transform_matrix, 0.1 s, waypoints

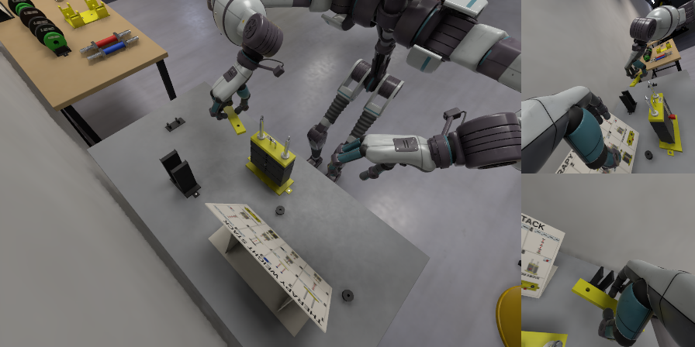R 745 -148 298, 1 -1 -100, 95 -33 1, 12, tips 24 35 133, 26 80 135, 9 56 79. L 706 258 384, 18 -25 -95, -58 76 -30, 66, tips 22 -15 153, 30 -101 154, 5 -102 155. Base. Camera 1088 296 881, -38 -33 -87, -70 72 3
right matrix: 0.326 0.945 0.012 0.745 0.945 -0.326 -0.008 -0.148 -0.003 0.013 -1.000 0.298; gripper: 0.012; thumb: 0.024 0.035 0.133; index: 0.026 0.080 0.135; middle: 0.009 0.056 0.079
left matrix: -0.796 -0.579 0.177 0.706 -0.606 0.757 -0.246 0.258 0.009 -0.303 -0.953 0.384; gripper: 0.066; thumb: 0.022 -0.015 0.153; index: 0.030 -0.101 0.154; middle: 0.005 -0.102 0.155
base: 0.000 0.000 0.000

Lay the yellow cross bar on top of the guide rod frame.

right matrix: 0.179 0.984 0.009 0.731 0.984 -0.179 0.003 -0.114 0.004 0.008 -1.000 0.311; gripper: 0.000; thumb: 0.026 0.051 0.127; index: 0.028 0.064 0.127
left matrix: -0.796 -0.579 0.178 0.706 -0.606 0.757 -0.246 0.258 0.008 -0.304 -0.953 0.384; gripper: 0.067; thumb: 0.022 -0.014 0.154; index: 0.030 -0.101 0.155; middle: 0.005 -0.101 0.154
base: 0.001 0.000 0.000
